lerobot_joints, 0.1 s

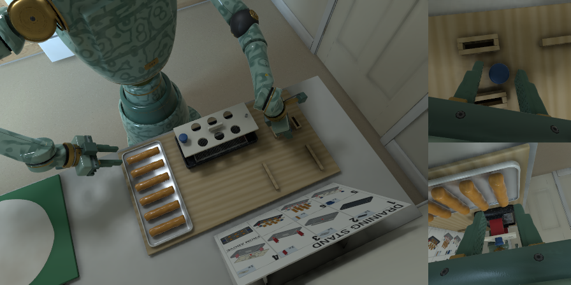R joints 46 92 -72 122 135 -37 -66, 354 -298 97, 24 68 -70, -94 33 0, 39. L joints 64 10 -56 57 57 -109 -58, 643 188 41, 29 35 -89, 77 -64 0, 44. Torso joints 318. Base. Camera 843 -305 912, -34 28 -89, 68 73 -3
{"right_j1.pos": 45.7, "right_j2.pos": 92.4, "right_j3.pos": -71.8, "right_j4.pos": 121.8, "right_j5.pos": 134.5, "right_j6.pos": -37.3, "right_j7.pos": -65.6, "right_grip.pos": 35, "left_j1.pos": 64.5, "left_j2.pos": 9.7, "left_j3.pos": -56.3, "left_j4.pos": 56.8, "left_j5.pos": 56.7, "left_j6.pos": -109.3, "left_j7.pos": -58.5, "left_grip.pos": 40, "t1.pos": 318.1, "forward.pos": 0.0, "left.pos": 0.0, "turn_left.pos": 0.0}

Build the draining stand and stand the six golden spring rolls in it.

{"right_j1.pos": 45.7, "right_j2.pos": 92.5, "right_j3.pos": -71.8, "right_j4.pos": 121.8, "right_j5.pos": 134.5, "right_j6.pos": -37.3, "right_j7.pos": -65.5, "right_grip.pos": 35, "left_j1.pos": 64.3, "left_j2.pos": 9.5, "left_j3.pos": -56.7, "left_j4.pos": 55.6, "left_j5.pos": 55.9, "left_j6.pos": -107.5, "left_j7.pos": -59.3, "left_grip.pos": 40, "t1.pos": 318.1, "forward.pos": 0.0, "left.pos": -0.1, "turn_left.pos": 0.0}
